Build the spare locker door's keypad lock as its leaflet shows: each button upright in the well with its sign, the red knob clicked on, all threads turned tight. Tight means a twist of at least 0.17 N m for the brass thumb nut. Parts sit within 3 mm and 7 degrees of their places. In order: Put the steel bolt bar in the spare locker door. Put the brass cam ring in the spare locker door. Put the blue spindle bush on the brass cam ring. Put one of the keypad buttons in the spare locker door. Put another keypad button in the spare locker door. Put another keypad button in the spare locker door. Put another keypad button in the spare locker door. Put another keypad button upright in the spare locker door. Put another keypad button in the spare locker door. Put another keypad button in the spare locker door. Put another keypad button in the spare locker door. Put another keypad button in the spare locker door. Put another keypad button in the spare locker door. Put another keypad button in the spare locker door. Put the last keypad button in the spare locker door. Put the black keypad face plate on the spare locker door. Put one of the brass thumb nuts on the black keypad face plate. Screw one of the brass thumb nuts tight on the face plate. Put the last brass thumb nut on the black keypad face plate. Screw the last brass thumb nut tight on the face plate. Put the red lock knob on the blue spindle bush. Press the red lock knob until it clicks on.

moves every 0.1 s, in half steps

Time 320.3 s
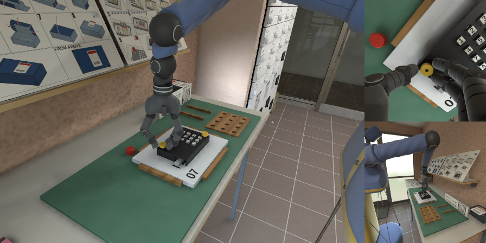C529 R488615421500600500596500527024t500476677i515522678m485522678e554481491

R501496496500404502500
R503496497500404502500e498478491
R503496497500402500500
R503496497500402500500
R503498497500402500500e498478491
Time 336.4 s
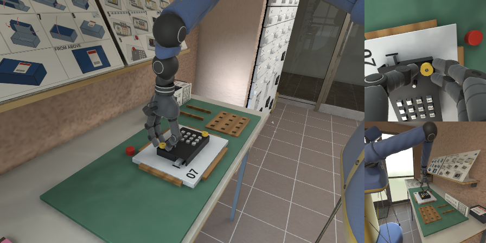C529 R489615421500600500427500568024t500476676i515522678m485522678e552465483

hold
hold
R500498498500506500500t500505500i500496500m500496500
R500498498500518500500
R501498496500548500500
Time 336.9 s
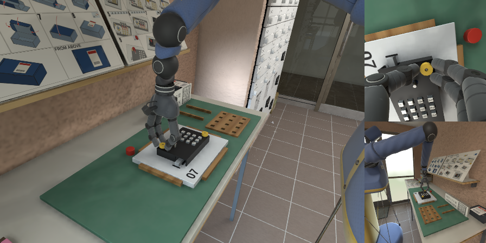C529 R489615421500600500431500573018t500479676i515520678m485520678e552465484

R501496496500578500500t500501500i500496500m500497500e504522511
R499498496500594500500t500502499i500499500m500499500
R499498496500598498500t500505498i500498499m500498499
R499498498500598498500t500507497i500497498m500496498
R499498498500598500500e505528514
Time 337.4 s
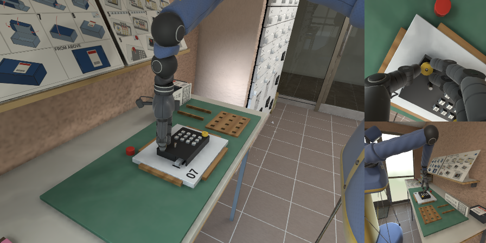C529 R489614421500600500509500600014t500481676i515518677m485517677e553472488

R500498498502598500500t500507498i500496499m500496499
R500496498502598500500
R500498498500598500500e505528512
R500498500500598500500m500496499
R500498500500596498500i500496499
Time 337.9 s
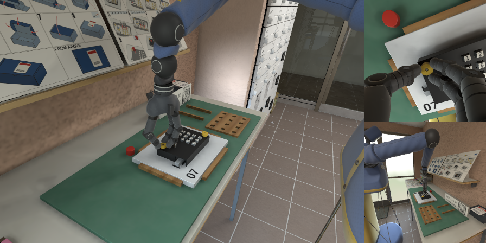C529 R488614421500600500585500552013t500481676i515517677m485517677e555478491

R500498498500596498500e502528509
R500498500500598500500
R500498500502598500500e504526509
R502498499500598498500
R502498499500598498500e506522510
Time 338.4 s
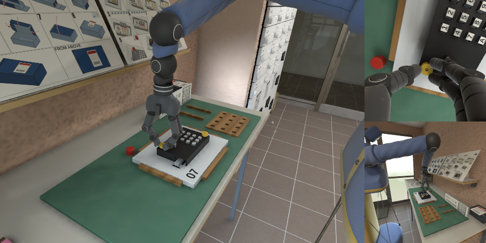C529 R488614422500600500593500464013t500482676i515517677m485517678e556485494

R502498499500598500500
R502498499502598500500
R502498499500596498500e504520507
R502498499500596498500
R503498497500594500500
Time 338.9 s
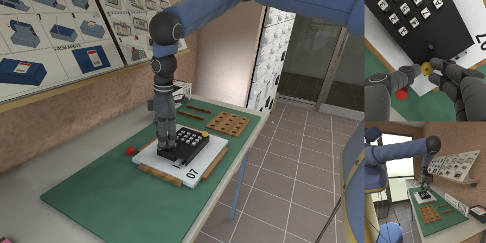C529 R489614422500600500527500404013t500482676i515517677m485517678e557490496

R503498497500594500500e506524508
R503498497500594500500
R503498497500594500500
R501498496500594498500m500496499e503520505
R501498496500594498500t500503499i500498499m500498499
